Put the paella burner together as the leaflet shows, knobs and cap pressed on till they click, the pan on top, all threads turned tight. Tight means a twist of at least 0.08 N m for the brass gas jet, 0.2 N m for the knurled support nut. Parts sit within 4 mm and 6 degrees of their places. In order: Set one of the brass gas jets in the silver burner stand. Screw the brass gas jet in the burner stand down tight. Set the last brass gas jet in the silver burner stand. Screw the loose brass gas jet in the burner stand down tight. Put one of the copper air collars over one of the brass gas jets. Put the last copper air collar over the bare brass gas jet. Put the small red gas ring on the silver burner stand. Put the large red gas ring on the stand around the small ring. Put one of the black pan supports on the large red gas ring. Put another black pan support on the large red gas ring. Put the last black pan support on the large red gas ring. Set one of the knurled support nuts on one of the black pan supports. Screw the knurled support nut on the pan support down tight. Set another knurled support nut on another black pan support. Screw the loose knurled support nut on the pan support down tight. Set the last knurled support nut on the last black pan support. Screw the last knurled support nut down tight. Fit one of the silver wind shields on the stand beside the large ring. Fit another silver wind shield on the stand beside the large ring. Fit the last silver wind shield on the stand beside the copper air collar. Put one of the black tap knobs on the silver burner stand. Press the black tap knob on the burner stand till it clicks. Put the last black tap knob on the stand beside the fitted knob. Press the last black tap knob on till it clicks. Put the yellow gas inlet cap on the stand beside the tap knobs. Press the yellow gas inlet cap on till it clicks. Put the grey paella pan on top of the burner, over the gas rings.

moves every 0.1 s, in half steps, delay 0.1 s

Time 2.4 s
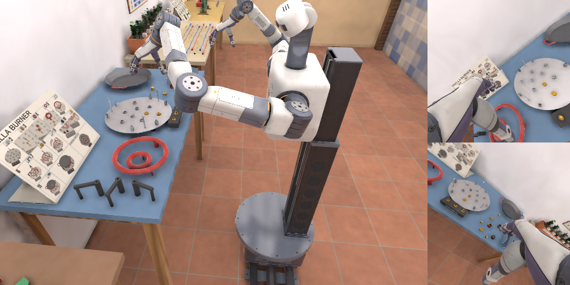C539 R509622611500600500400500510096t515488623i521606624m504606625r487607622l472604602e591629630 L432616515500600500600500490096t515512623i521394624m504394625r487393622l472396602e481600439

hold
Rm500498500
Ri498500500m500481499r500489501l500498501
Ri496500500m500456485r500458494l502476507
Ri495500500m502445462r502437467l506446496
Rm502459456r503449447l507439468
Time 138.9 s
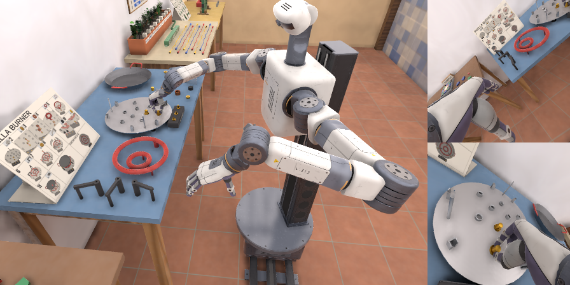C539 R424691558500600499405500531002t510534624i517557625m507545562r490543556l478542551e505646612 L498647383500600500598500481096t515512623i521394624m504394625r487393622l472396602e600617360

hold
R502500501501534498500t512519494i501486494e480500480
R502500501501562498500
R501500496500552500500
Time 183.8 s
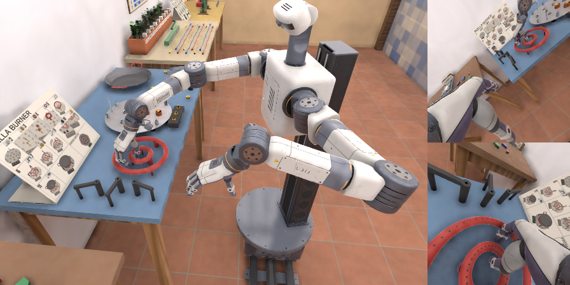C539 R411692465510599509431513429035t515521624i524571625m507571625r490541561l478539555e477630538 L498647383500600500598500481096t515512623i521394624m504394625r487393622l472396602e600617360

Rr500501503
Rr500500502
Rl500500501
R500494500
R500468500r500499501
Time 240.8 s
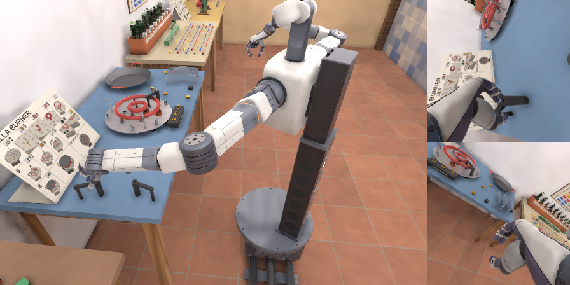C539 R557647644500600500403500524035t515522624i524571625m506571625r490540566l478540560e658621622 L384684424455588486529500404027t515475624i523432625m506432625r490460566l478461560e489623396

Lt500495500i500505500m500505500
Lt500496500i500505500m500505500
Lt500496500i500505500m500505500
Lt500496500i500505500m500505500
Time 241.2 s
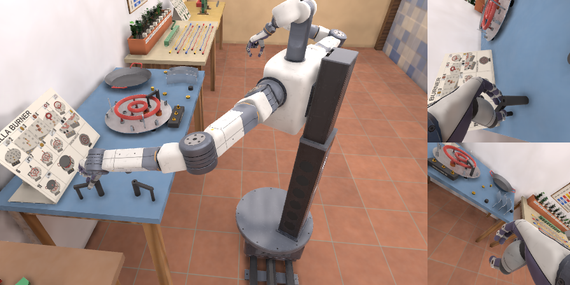C539 R557647644500600500403500524035t515522624i524571625m506571625r490540566l478540560e658621622 L384684424455588486529500404014t515469624i523439625m506439625r490460566l478461560e489623396

Lt500496500i500505500m500505500
Lt500496500i500505500m500505500
Lt500499500i500501500m500501500
Lt501490497i499504498m500504497r500500499l501499499
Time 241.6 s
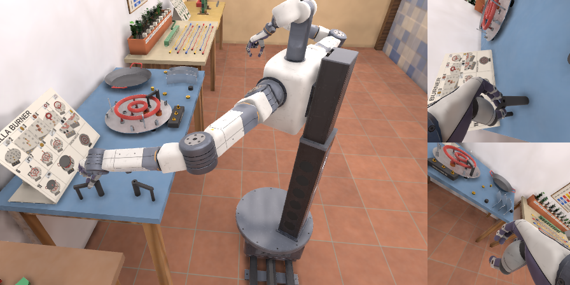C539 R557647644500600500403500524035t515522624i524571625m506571625r490540566l478540560e658621622 L384684424455588486529500404010t515467625i524443626m506443626r490460566l478461560e489623396

Lt502481493i499508496m499508495r500500497l501500497
Lt503476490i498511495m499511494
Lr500500497l501500497
Li498512496m499512495r500500497l501499497
hold
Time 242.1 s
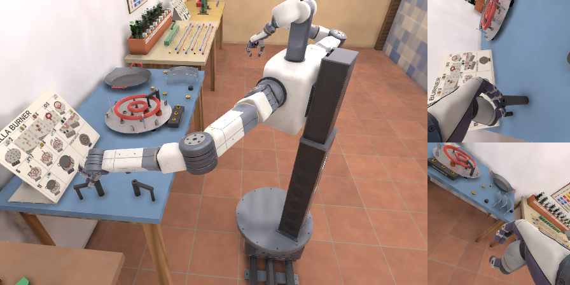C539 R557647644500600500403500524035t515522624i524571625m506571625r490540566l478540560e658621622 L384684424455588486529500404007t515465624i524443625m506443625r490460562l479461556e489623396

Lr500500497l500500498
Lt502477491r500499497l500500498
L502494501
L503470510498504499500
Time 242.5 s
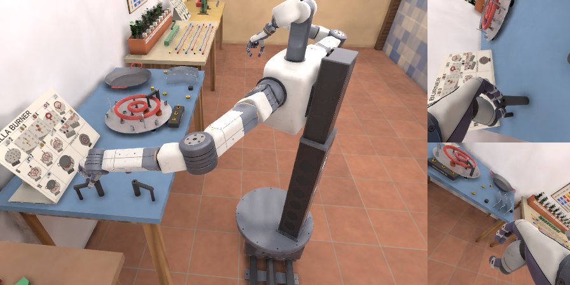C539 R557647644500600500403500524035t515522624i524571625m506571625r490540566l478540560e658621622 L384684424455588486529500404007t515465624i524444625m506444625r490460559l479460553e489623396

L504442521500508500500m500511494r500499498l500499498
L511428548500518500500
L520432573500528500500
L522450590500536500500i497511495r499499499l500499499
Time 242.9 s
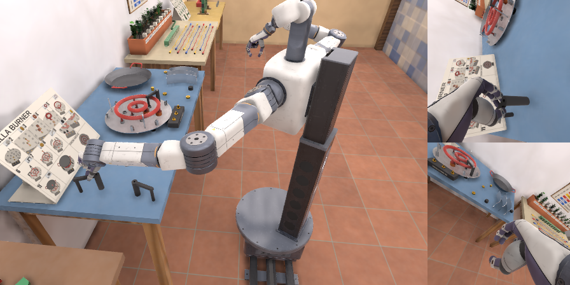C539 R557647644500600500403500524035t515522624i524571625m506571625r490540566l478540560e658621622 L386674430454588490521500402007t515465624i525444625m506444625r490459557l479459551e489622396

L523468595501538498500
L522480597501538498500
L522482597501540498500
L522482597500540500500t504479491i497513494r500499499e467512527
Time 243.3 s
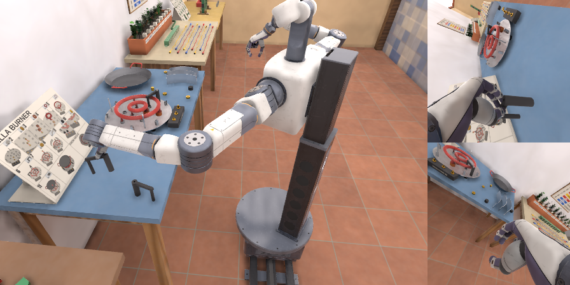C539 R557647644500600500403500524035t515522624i524571625m506571625r490540566l478540560e658621622 L391667453454589505491500400000t515456621i523448623m506449623r490458556l478458551e484625400

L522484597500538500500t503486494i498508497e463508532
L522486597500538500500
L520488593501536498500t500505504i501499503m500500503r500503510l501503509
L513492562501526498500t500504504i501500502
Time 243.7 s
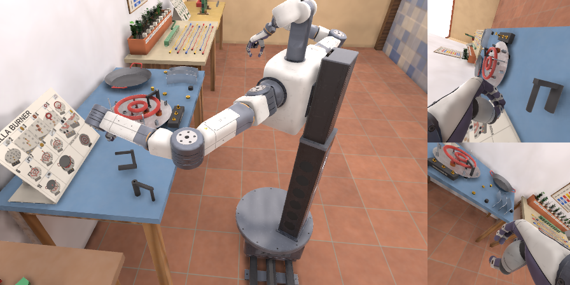C539 R557647644500600500403500524035t515522624i524571625m506571625r490540566l478540560e658621622 L396664473456588517464500407000t515456622i523448625m506448623r490458558l478460552e477627407

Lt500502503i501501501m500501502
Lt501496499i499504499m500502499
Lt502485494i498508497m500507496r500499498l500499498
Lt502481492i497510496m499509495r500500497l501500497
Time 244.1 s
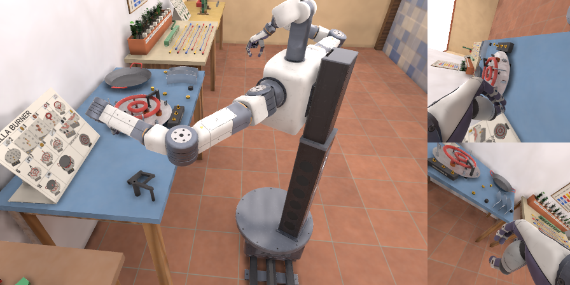C539 R557647644500600500403500524035t515522624i524571625m506571625r490540566l478540560e658621622 L397663476458589519460500408000t515457624i524449626m506449625r490460565l479461559e475628409

Lt501489495i498506497m499506497r500500497l501499497
Lt500498499i499502499m500502499r500500497l501499497
L500500500i500502499m500501500r500500497
L502500497500498500500t500498499i500501500m501500500r500500498
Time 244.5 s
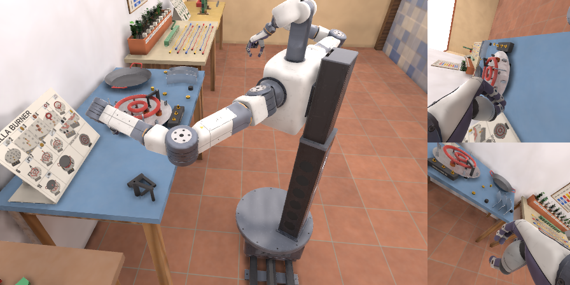C539 R557647644500600500403500524035t515522624i524571625m506571625r490540566l478540560e658621622 L397663476458589519460501408000t515457624i523449625m506450625r490460561l479460555e475628409

L507500488498488496500t500505500i501494501m500494501r500500501l501500501
L511502476497478490500t500516501i501484501m500483501r500500502l500500502
L515504467497470488500t500522501i502480501m500477501
L516504462497466488500i499482499m500482499r500500502l500500502
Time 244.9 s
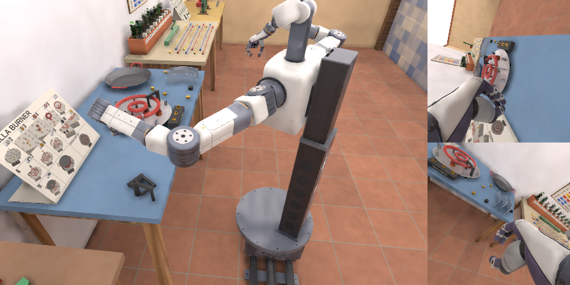C539 R557647644500600500403500524035t515522624i524571625m506571625r490540566l478540560e658621622 L399664471460591512473501404021t515471625i525436626m506435626r490460562l479460556e479626405

L516504459497466488500t500510500m500491499r500500502
L515504461498466486500r500500502l500500502
L515504461499464484500r500500502l500500502
L517504461499464484500r500500502
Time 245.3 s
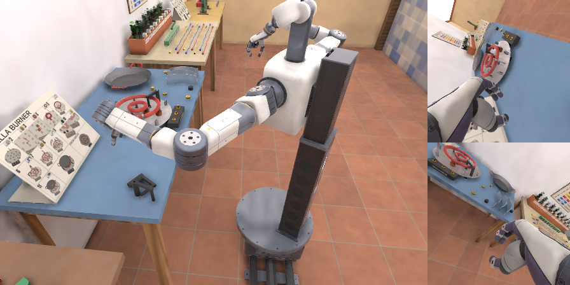C539 R557647644500600500403500524035t515522624i524571625m506571625r490540566l478540560e658621622 L402665463468595501497500400040t515480625i523426625m506426625r490460565l479460559e484624399

L516504459501464486500l500501501
L516504459501466486500
L516504459502466487500
L516504459502466487500
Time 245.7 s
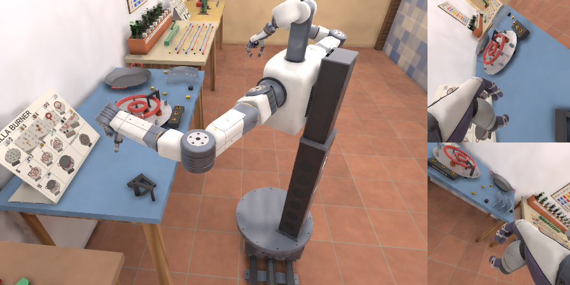C539 R557647644500600500403500524035t515522624i524571625m506571625r490540566l478540560e658621622 L406666454478597495522500402040t515481625i523426625m506426625r490460566l478461560e490621395

L516504457505464486500
L516504459505464486500
L516504459505464486500
L516504459507466488500
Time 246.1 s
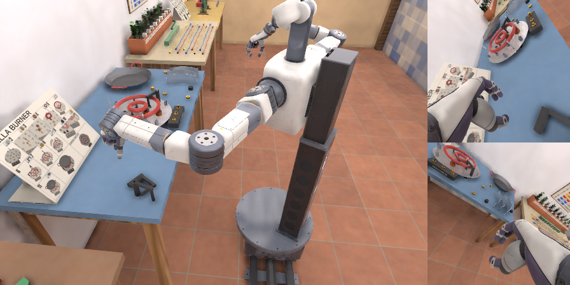C539 R557647644500600500403500524035t515522624i524571625m506571625r490540566l478540560e658621622 L409667445489599494546500411040t515481625i523426625m506426625r490460566l478461560e496618391

L516506457508466489500
L516506457508466489500
L513504462507470490500
L510502470506476492500
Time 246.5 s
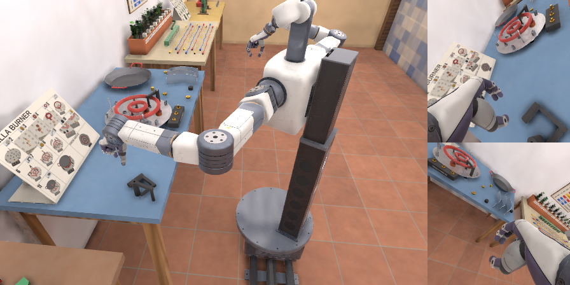C539 R557647644500600500403500524035t515522624i524571625m506571625r490540566l478540560e658621622 L412668438497600498564500423040t515481625i523426625m506426625r490460566l478461560e503614387

L508502483504486495500
hold
L500500500
hold
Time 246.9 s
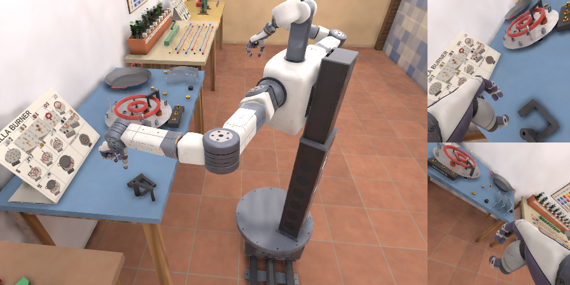C539 R557647644500600500403500524035t515522624i524571625m506571625r490540566l478540560e658621622 L413668435500600500570500429040t515481625i523426625m506426625r490460566l478461560e504613387

hold
L502502497499506502500
L509504494495516506500
L514504491493526510500e512506494
L520504490492534511500
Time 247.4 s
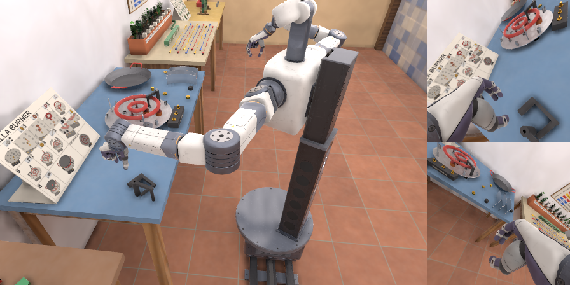C539 R557648644500600500403500524035t515522624i524571625m506571625r490540566l478540560e658621622 L415669433495600497560500420040t515481625i523426625m506426625r490460566l478461560e506614386

L520504490492536511500
L520506490492536511500
L521506489493536512500
L520504487495536514500
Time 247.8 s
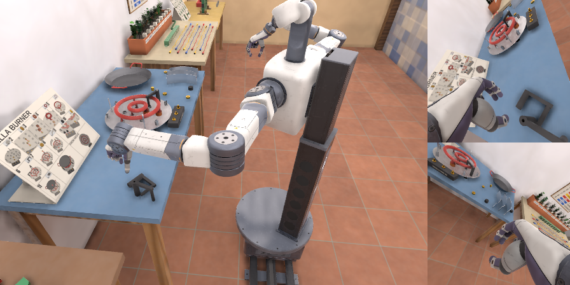C539 R557647644500600500403500524035t515522624i524571625m506571625r490540566l478540560e658622622 L418670431487599494541500409040t515481625i523426625m506426625r490460566l478461560e508614385

L521506486495534514500
L520506487495534514500
L520506487498536513500
L520506487498536513500
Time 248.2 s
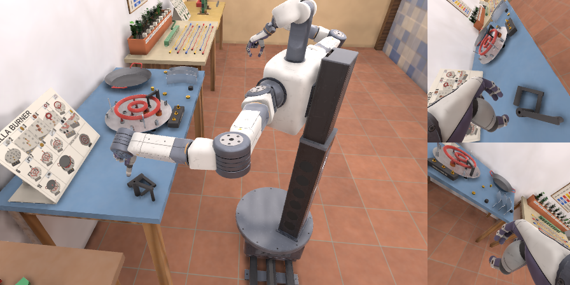C539 R557647644500600500403500524035t515522624i524571625m506571625r490540566l478540560e658622622 L423671429474597497514500401040t515481625i523426625m506426625r490460566l478461560e512614383

L521506486499536514500
L521506486499536514500
L519506485499534514500
L518506486502534514500
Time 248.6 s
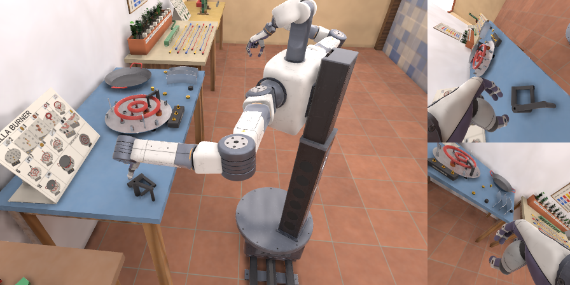C539 R557647644500600500403500524035t515522624i524571625m506571625r490540566l478540560e658622622 L426672426464593504489500401040t515481625i523426625m506426625r490460566l478461560e515615382

L519506485502536514500
L519506485502536514500
L518506486503532512500
L516506489504528511500
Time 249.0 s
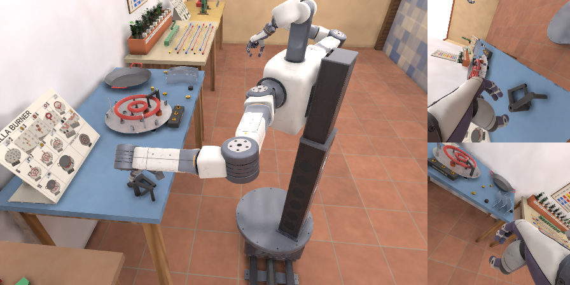C539 R557647644500600500403500524035t515522624i524571625m506571625r490540566l478540560e658622622 L429673424458590514468500405040t515481625i523426625m506426625r490460566l478461560e517617382

L510504493502520507500
L505502496
hold
hold
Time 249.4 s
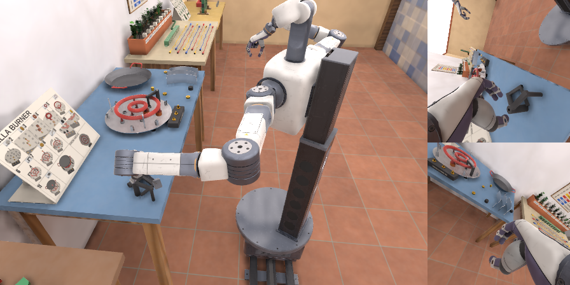C539 R557647644500600500403500524035t515522624i524571625m506571625r490540566l478540560e658622622 L431673423457588519460500408040t515481625i523426625m506426625r490460566l478461560e517618381

L500502500t500498499m500501500
L500516500t500494499i500504500m500504500
L500532500t500495500
L500544500i500504500m500504500
L500544500t500499500i500501500m500501500
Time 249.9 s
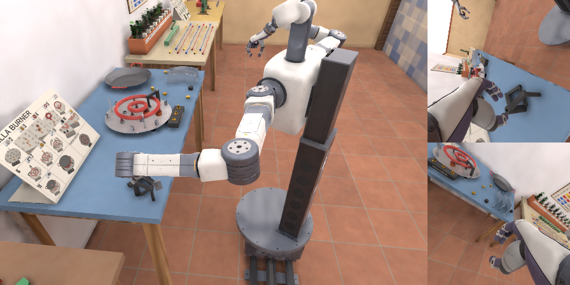C539 R557647644500600500403500524035t515522624i524571625m506571625r490540566l478540560e658622622 L431679423457588519460500408031t515476624i523429625m506430625r490460566l478461560e516618382

L501538498t501491498i500504499m500505499r500500498l500499498
L501526498t500496499i500501500m500501500r500499500l501500500
L500514500t501489497i500505499m500505498r500500498l501500498
Lt499505501i500499501m500498501r500500501l500500501
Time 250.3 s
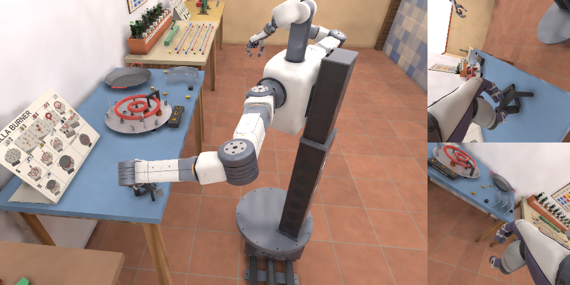C539 R557647644500600500403500524035t515522624i524571625m506571625r490540566l478540560e658622622 L431684423457588519460500408022t516469623i523432625m506433624r490460565l479461559e515619382

Lm500498501l500500501
hold
Lt500503501
Lt500496500i500505500m500505500
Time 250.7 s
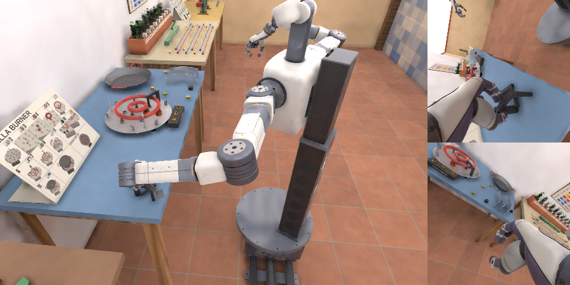C539 R557647644500600500403500524035t515522624i524571625m506571625r490540566l478540560e658622622 L431684423457588519460500408029t515475624i523431626m506431625r490460566l479461560e515619382

hold
Lt500495500i500506500m500505500
Lt500496500i500506500m500505500
Li500506500m500505500
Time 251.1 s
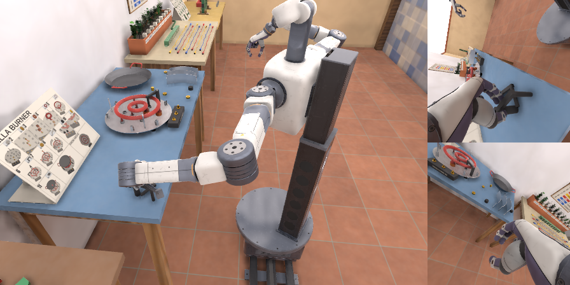C539 R557647644500600500403500524035t515522624i524571625m506571625r490540566l478540560e658622622 L431684423457588519460500408016t515469624i524439626m506438625r490460566l479461560e515619382

Lt500497500i500506500m500505500
Lt500496500i500506500m500505500
Lt500496500i500501500m500505500
Lt500501500m500505500
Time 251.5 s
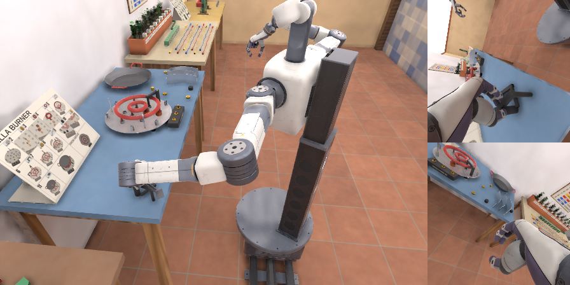C539 R557647644500600500403500524035t515522624i524571625m506571625r490540566l478540560e658622622 L431684423457588519460500408010t515467625i524443626m506443626r490460566l479461560e515619382

Lt501494498i499505498m500502498
Lt502485495i498510497m499506496r500500498l500500498
Lt502476491i498513495m499509494r500500497l501500497
Lt502476491i498513495m499510495
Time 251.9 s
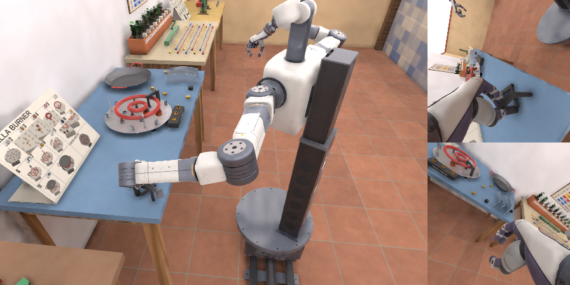C539 R557647644500600500403500524035t515522624i524571625m506571625r490540566l478540560e658622622 L431684423457588519460500408007t515466624i524444626m506444625r490460564l479461558e515619382

Lr500500497l501499497
Lr500500497
Lm500510495l500500498
Lr500500497l500500498
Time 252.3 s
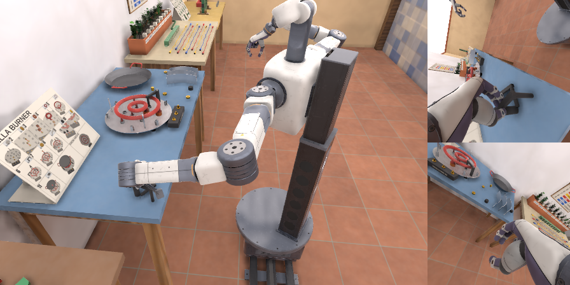C539 R557647644500600500403500524035t515522624i524571625m506571625r490540566l478540560e658622622 L431685423457588519460500408007t515466624i525445625m506444625r490460561l479460555e515619382

L500496500
L500476500t503476491r500499497l500499498
L500452500
L500430500
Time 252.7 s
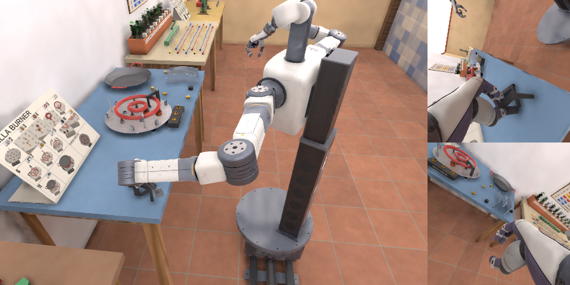C539 R557647644500600500403500524035t515522624i524571625m506571625r490540566l478540560e658622622 L431679423457588519460500408007t515466624i525445625m507444625r490459558l479459553e516618382

L503416500r499499499l500499498
L502424501
L500440500
L500468500t504477491r500499499
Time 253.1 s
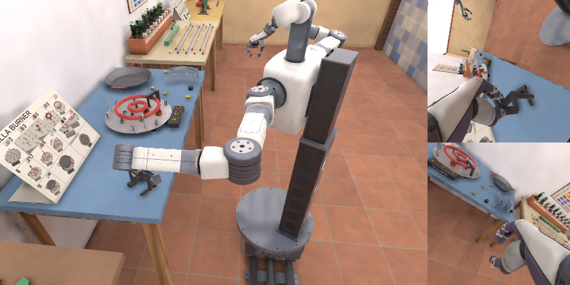C539 R557647644500600500403500524035t515522624i524571625m506571625r490540566l478540560e658622622 L431666423457588519460500408007t515466624i525445626m507444625r490458557l478459551e518617381

hold
hold
hold
B500500497
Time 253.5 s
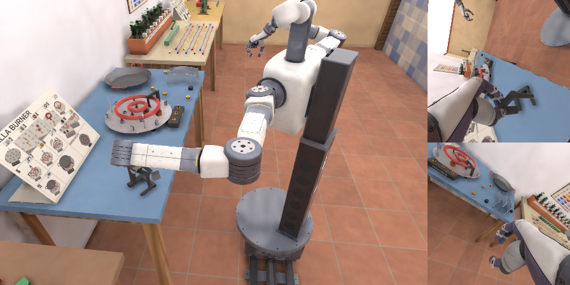C539 R557647644500600500403500524035t515522624i524571625m506571625r490540566l478540560e658622622 L431664423457588519460500408007t515466624i525445626m507444625r490458556l478459551e518617381

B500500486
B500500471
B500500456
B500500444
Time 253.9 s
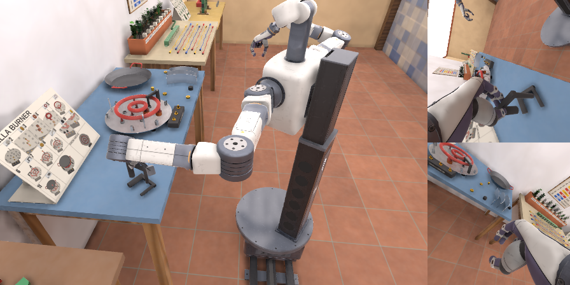C539 R568647645500600500405500531035t515522624i524571625m506571625r490540566l478540560e667622616 L425665434458588522453500412007t515466624i525445626m507444625r490458556l478459551e509617387

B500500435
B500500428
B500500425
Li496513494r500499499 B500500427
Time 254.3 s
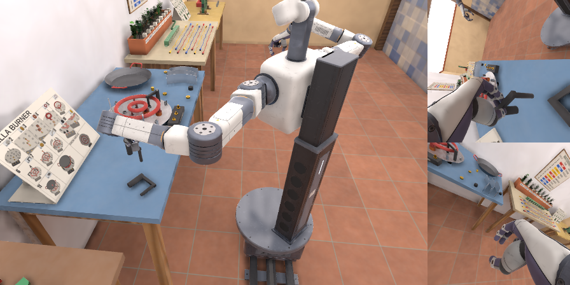C539 R598647646500600500413500550035t515522624i524571625m506571625r490540566l478540560e689622597 L416664468464588530436500423007t516466624i525445626m507444625r490458556l478459551e488617405

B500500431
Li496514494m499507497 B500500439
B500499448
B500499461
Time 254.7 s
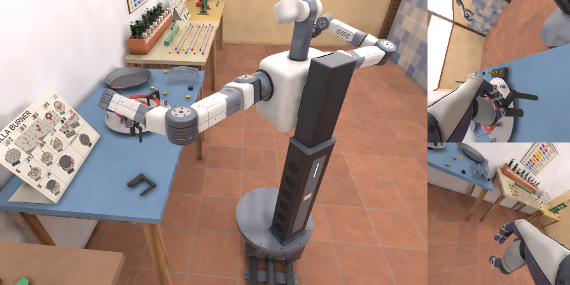C539 R625647642500600500424500565035t515522624i524571625m506571625r490540566l478540560e705622577 L413665500470588536423500436005t515465624i523444626m506445624r490457556l478459551e472617425

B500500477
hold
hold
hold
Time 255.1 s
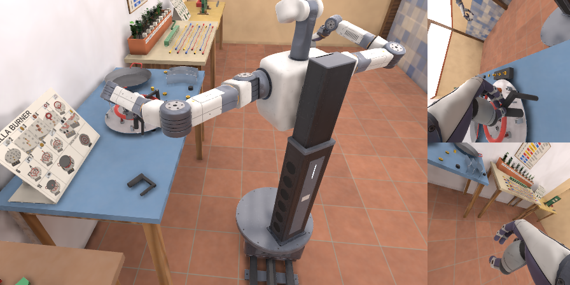C539 R630647640500600500427500568035t515522624i524571625m506571625r490540566l478540560e708622572 L413665507471588537421500439005t515465624i523444626m506445625r490457556l478459551e469617429

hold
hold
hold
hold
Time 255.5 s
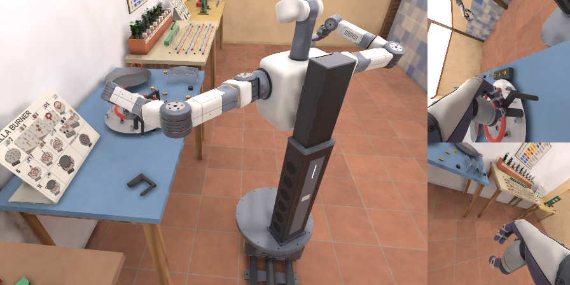C539 R630647640500600500427500568035t515522624i524571625m506571625r490540566l478540560e708622572 L413664507471588537421500439005t515465624i523444626m506445625r490457556l478459551e470617429

L484482518500492500500
L467466540500482500500
L448468566500472500500
L434480583500466500500
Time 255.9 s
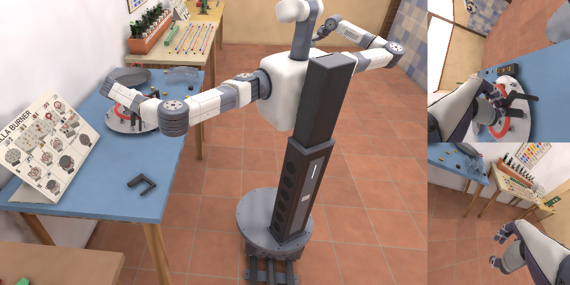C539 R630647640500600500427500568035t515522624i524571625m506571625r490540566l478540560e708622572 L407660514467588534428500431005t515464624i523444626m506445625r490457556l478459551e465617433

L425488591500462500500
L425488591500460500500
L427488590502460501500
L425486591502460501500
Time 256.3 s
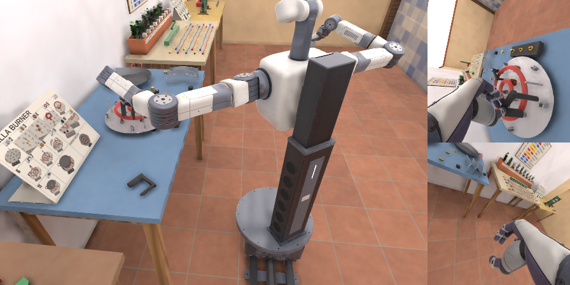C539 R630647640500600500427500568035t515522624i524571625m506571625r490540566l478540560e708622572 L390658535460589523452501412005t515464624i523444626m506445625r490457556l478459551e455620447

L424486590500460503500
L425488591500460503500
L424486593500460503500
L427486590502462501500
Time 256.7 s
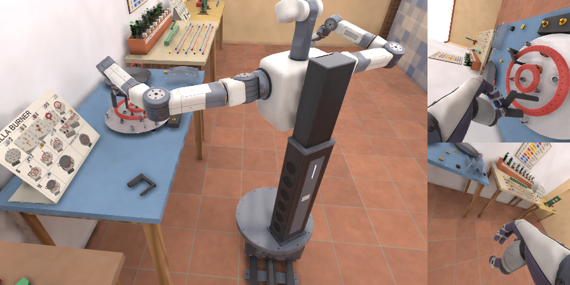C539 R630647640500600500427500568035t515522624i524571625m506571625r490540566l478540560e708622572 L375655553455589511478501403005t515464624i523444626m506445625r490457556l478459551e447624467

Re500502500 L436486577500466503500e477500603
L448490561499472502500e486490585
L471492535499484502500e494492554
hold
